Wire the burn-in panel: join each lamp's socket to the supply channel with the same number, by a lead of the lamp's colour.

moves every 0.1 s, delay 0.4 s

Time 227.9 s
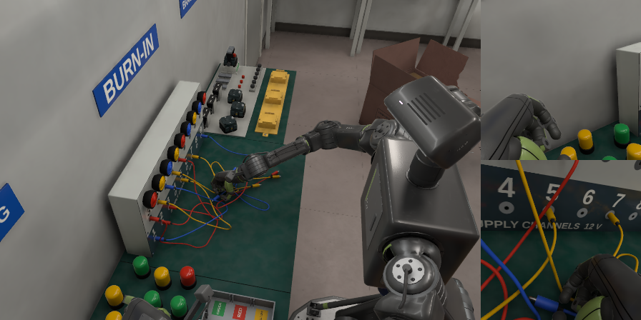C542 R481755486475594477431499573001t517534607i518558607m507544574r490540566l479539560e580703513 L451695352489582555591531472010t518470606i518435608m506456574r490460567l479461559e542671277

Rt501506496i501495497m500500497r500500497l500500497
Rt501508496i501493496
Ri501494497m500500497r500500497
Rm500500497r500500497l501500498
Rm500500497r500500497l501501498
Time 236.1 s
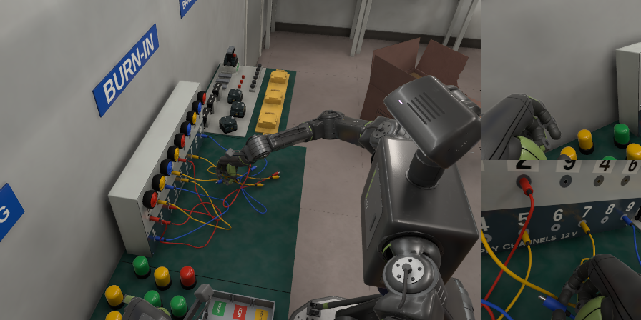C542 R485736491468591472449508586000t519535606i518556608m506545563r490542556l478542551e582696518 L451695352489583555591531472010t518470606i518435608m506456574r490460567l479461559e542671277

R492487515500517506500e489501495
R491488515501517506500
R490489515501517505500
R489490513501516505500
R488491513501516506500
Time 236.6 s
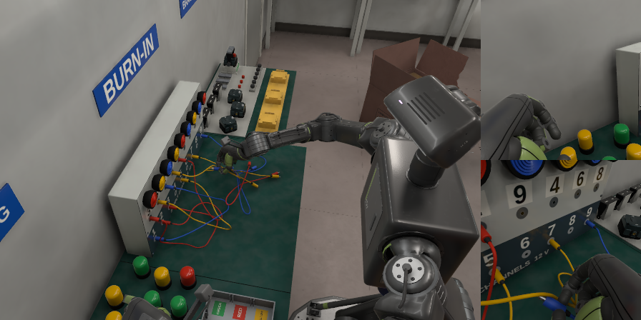C542 R481730498453587483475505597000t519535606i518556608m506545563r490542556l478542551e578697515 L451695352489583555591531472010t518470606i518435608m506456574r490460567l479461559e542671277

R488492511502516505500
R489492510502514504500
R489493508502512504500
R489493507502509503500
R485493507501506502500
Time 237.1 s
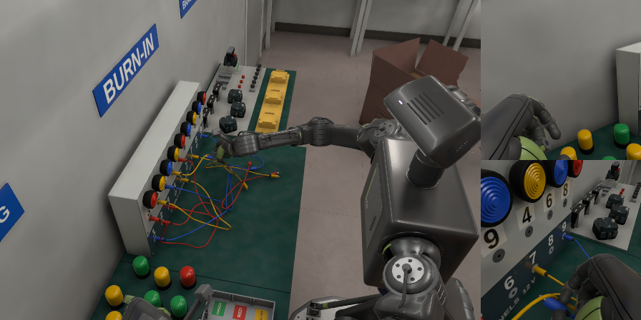C542 R473724506442581503507502600000t519535606i518556608m506545563r490542556l478542551e569699510 L451695352489583555591531472010t518470606i518435608m506456574r490460567l479461559e542671277

R483494507
R485495505500501501500e487492494
R489496503
R495497502
R500498501500500500500
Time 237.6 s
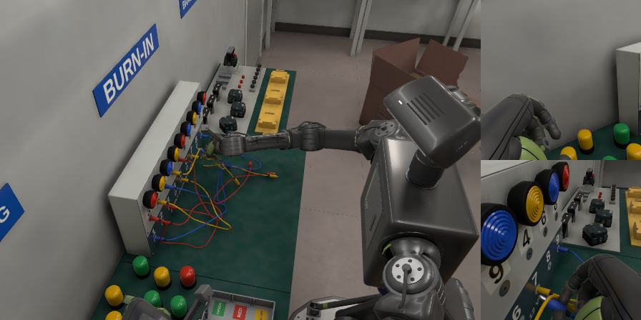C542 R465722510440579511519501598000t519535606i518556608m506545563r490542556l478542551e561699504 L451695352489582555591531473010t518470606i518435608m506456574r490460567l479461559e542671277

hold
hold
hold
hold
hold
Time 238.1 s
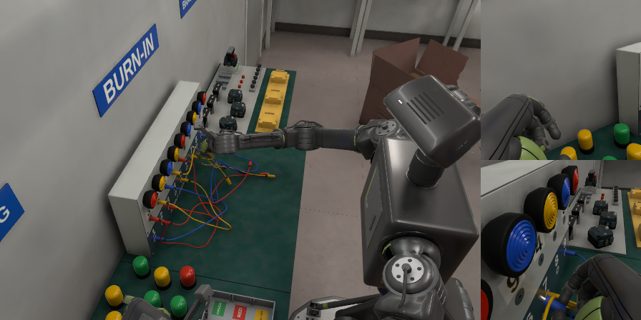C542 R463721510440579512520500598000t519535606i518556608m506545563r490542556l478542551e558697503 L451695352489582555591531472010t518470606i518435608m506456574r490460567l479461559e542671277

hold
hold
R497501501
R493504501
R491505501
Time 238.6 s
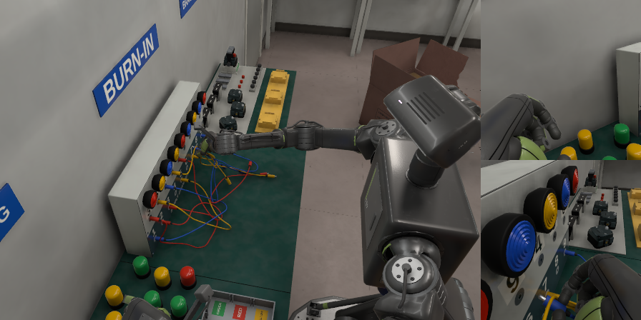C542 R463721510440579512520500598000t519535606i518556608m506545563r490542556l478542551e558697503 L451695352489582555591531472010t518470606i518435608m506456574r490460567l479461559e542671277

R492504501
R492502501
R492501502
R494499502
R496499502
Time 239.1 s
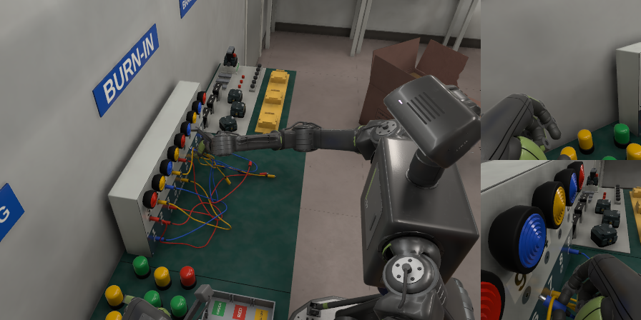C542 R459723511440579512520500598000t519535606i518556608m506545563r490542556l478542551e556697500 L451695352489582555591531472010t518470606i518435608m506456574r490460567l479461559e542671277

R496499502
R496499502
R497497502
R499495502
R499493502
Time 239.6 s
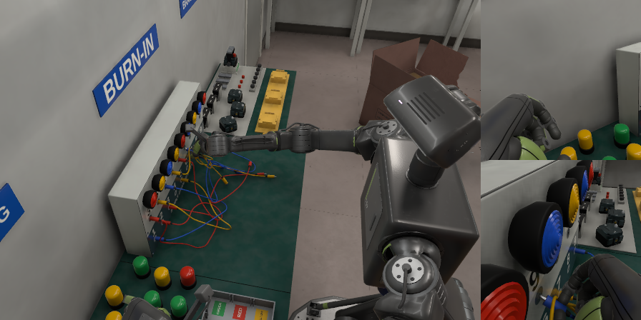C542 R455723511440579512520500598000t518535606i518556608m506545563r490542556l478542551e553696498 L451695352489582555591531472010t518470606i518435608m506456574r490460567l479461559e542671277

R499491502
R499490502
R499490502
hold
hold
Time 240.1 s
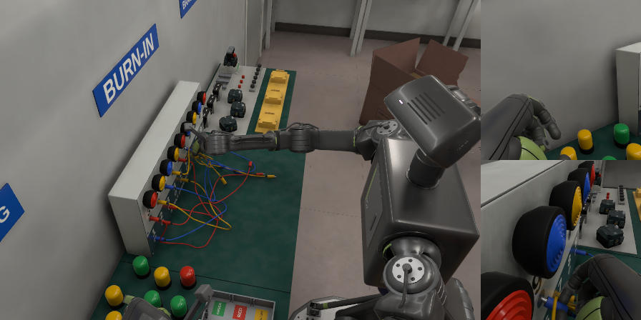C542 R455722512440579512520500598000t516536606i518556608m506545563r490542556l478542551e553696498 L451695352489582555591531472010t518470606i518435608m506456574r490460567l479461559e542671277

hold
hold
R498491499t505520488i505480486r500501499
R498489498t506525482i506476480
R495490497t506526482i507475479
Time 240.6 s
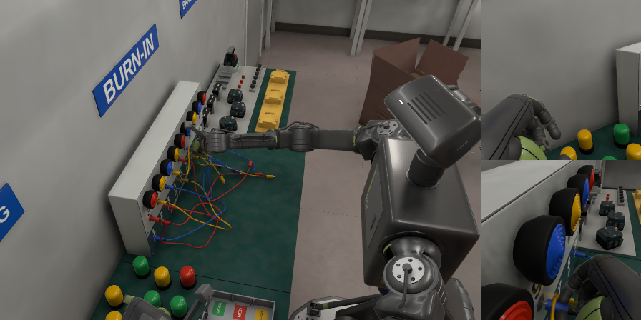C542 R455721512440579512520500598000t516536606i518556609m506545563r490542556l478542551e553695499 L451695352489582555591531472010t518470606i518435608m506456574r490460567l479461559e542671277

R493494497i507474478
R492496497t506526481
R491496496t506526481
R489496495m500501500
R489496494
